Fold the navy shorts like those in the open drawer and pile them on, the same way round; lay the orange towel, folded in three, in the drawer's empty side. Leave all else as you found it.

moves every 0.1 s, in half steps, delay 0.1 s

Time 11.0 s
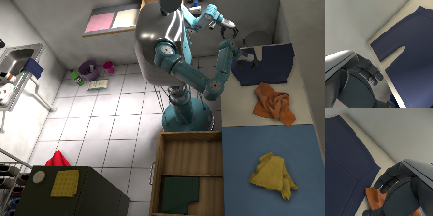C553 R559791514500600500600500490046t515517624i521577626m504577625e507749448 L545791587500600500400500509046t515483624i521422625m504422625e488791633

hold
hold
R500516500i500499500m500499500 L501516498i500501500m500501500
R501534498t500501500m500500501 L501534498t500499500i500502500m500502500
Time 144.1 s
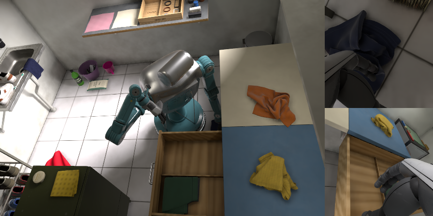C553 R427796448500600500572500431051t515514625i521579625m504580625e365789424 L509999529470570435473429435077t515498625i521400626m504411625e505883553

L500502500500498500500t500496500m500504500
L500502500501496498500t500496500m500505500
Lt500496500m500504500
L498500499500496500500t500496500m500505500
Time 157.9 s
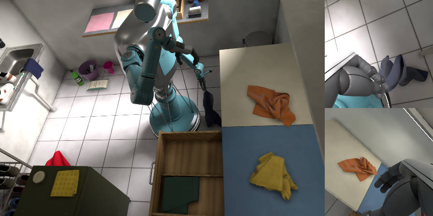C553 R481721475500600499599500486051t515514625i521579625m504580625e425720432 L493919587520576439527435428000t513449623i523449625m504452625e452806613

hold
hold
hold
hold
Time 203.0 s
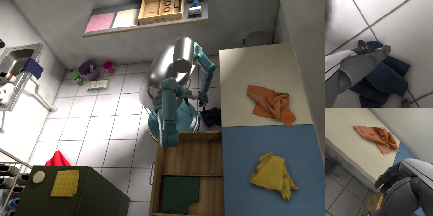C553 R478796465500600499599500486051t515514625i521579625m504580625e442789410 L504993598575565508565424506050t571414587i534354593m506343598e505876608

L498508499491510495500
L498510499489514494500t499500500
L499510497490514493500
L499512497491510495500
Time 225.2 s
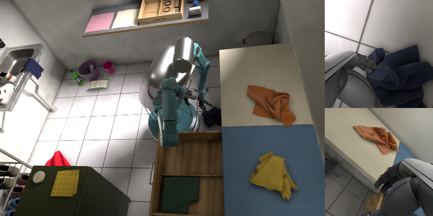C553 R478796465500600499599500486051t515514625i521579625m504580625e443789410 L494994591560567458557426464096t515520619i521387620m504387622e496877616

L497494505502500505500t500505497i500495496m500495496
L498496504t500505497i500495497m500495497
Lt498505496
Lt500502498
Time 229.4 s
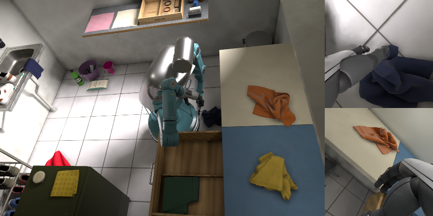C553 R478796465500600499599500486051t515514625i521579625m504580625e443789410 L492999590573567486567426497048t568412586i534354593m506343598e485881607

L500518500
L503516499
L504514500
L509512500
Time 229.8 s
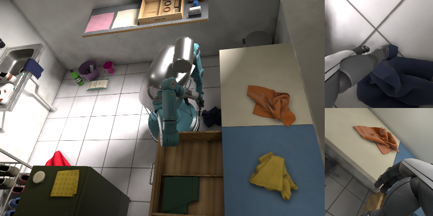C553 R478796465500600499599500486051t515514625i521579625m504580625e443789410 L492999590573567486567426497049t568412586i534354593m506343598e481883600

L512508499
L513504498501500498500
L514502499
L515500497
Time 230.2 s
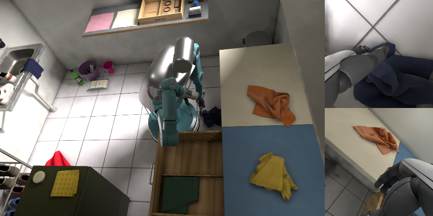C553 R478796465500600499599500486051t515514625i521579625m504580625e443789410 L494999589574566486567425497049t569412586i534354593m506343598e480883595

L516500500501500498500
L516498500
L516498500499500497500
L518498501
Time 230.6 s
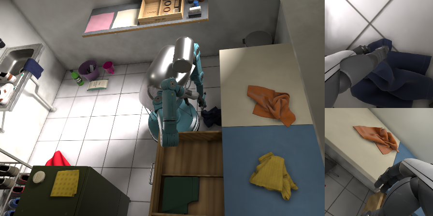C553 R478796465500600499599500486051t515514625i521579625m504580625e443789410 L499999589575565487566425497049t569412586i534354593m506343598e481883595

L515498497499500497500
L516498500500500496500
L518498501500500496500
L518498501500500496500
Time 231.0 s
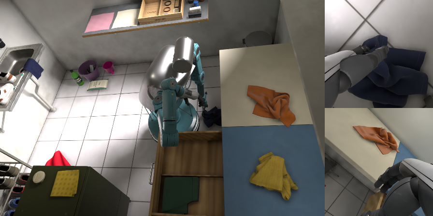C553 R478796465500600499599500486051t515514625i521579625m504580625e443789410 L502999589576563487564423497049t569412586i534354593m506343597e482883594

L518498501500500496500
L516498500
L516498500499500497500
L516498500
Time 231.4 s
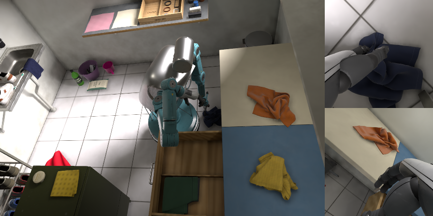C553 R478796465500600499599500486051t515514625i521579625m504580625e443789410 L505999589577562486562422497049t569412586i534354593m506343597e483883594

L518498501
L518498501501500498500
L515498501m500500501
hold
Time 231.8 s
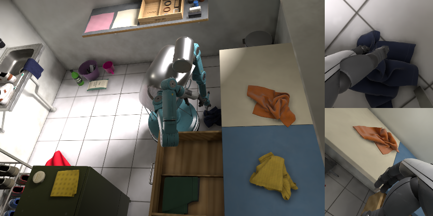C553 R478796465500600499599500486051t515514625i521579625m504580625e443789410 L509999589578561487561421497049t569412586i534354593m506343597e485883594

hold
hold
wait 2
Lm500501501 B502501500
B504502500
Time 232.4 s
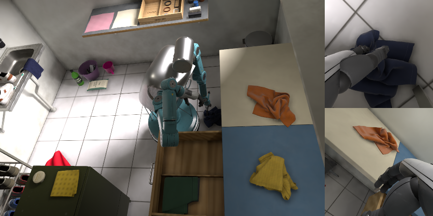C553 R478796465500600499599500486051t515514625i521579625m504580625e443789410 L509999589578561487561421497049t568412586i534354593m506343597e485883594

B506503500
B508505500
B510506500
B511506500
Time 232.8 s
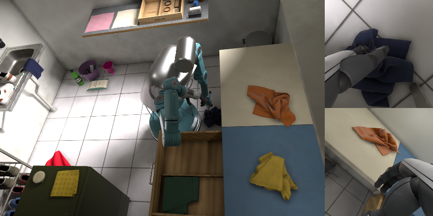C553 R482796466500600499599500486051t515514625i521579625m504580625e447789410 L514999590578561487561421497049t568412586i534354593m506343598e490883595

Lm500499500 B512506500
B513507500
B513507500
B512507500
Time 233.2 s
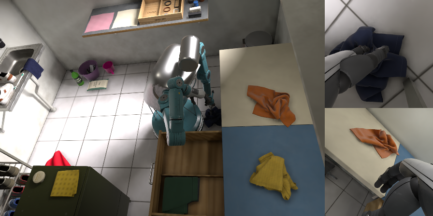C553 R489796466500600499599500486051t515514625i521579625m504580625e453789410 L520999590578561487561421497049t568412586i534354592m506343598e496883595

B511507500
Li500500501 B511506500
B509505500
B507504500
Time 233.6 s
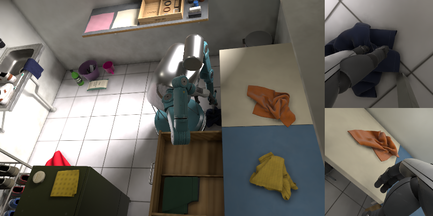C553 R494797466500600499599500486051t515514625i521579625m504580625e459789411 L525999590578561487561421497049t568412586i534353592m506344599e501883595

B505503500
hold
hold
hold
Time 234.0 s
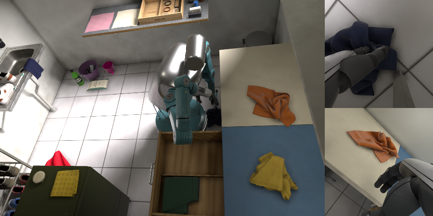C553 R496796466500600499599500486051t515514625i521579625m504580625e460789411 L527999590578561487561421497049t568412586i534354593m506344599e503883596

Li500501501
L501500503500494500500
L500500509498484499500
L499500515498476499500
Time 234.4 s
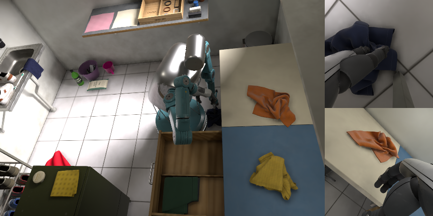C553 R495796466500600499599500486051t515514625i521579625m504580625e460789411 L527999591579561491561421501048t568412586i534354594m506344599e503883595

L499500515500472500500
L500500516500470500500
L501500514500470500500i500499499
L500500516498472499500
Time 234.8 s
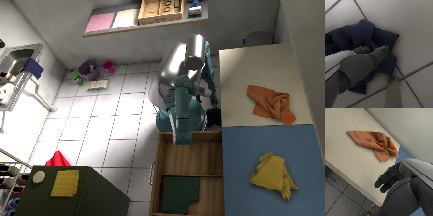C553 R495796466500600499599500486051t515514625i521579625m504580625e460789411 L527999595579561505560421512048t568412586i534354594m506344599e502883595

L499500515498472499500
L497500514500470500500
L495500513500470500500
L494500515500472500500
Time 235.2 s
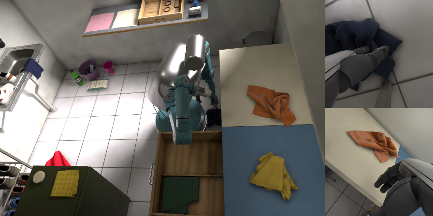C553 R495796466500600499599500486051t515514625i521579625m504580625e460789411 L526999599576561522556421525049t568412586i534353593m506344599e502883594

L494500515498472499500
L493500512497470501500m500499498
L491500513499470502500
L491500513500470500500
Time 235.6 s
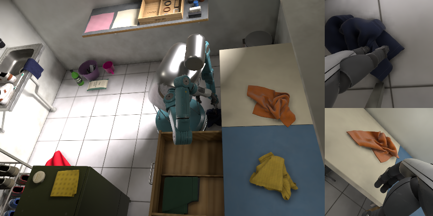C553 R495796466500600499599500486051t515514625i521579625m504580625e460789411 L524999602570562537549422538049t568412586i534354593m506344599e502883594

L491500513500472500500m500498496
L493500510498476499500
Lm500497495
Lm499497494
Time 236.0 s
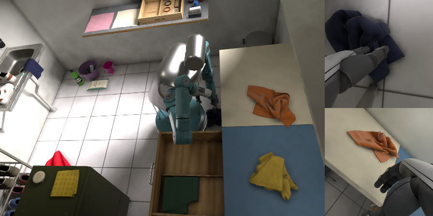C553 R495796466500600499599500486051t515514625i521579625m504580625e460789411 L522999605562562549541422547048t568412586i534354593m506345600e502883595

Lm499497494
Lm499497493
Lm500496492
Lm500499498
L503500499m500501502
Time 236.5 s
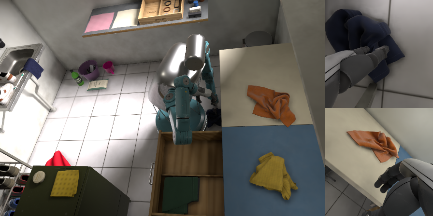C553 R495796466500600499599500486051t515514625i521579625m504580625e460789411 L522999605562562549541422547050t568412586i534354593m505342595e502883595

Lm500502504
Lm500502503
hold
hold
Lt502502501i499501501
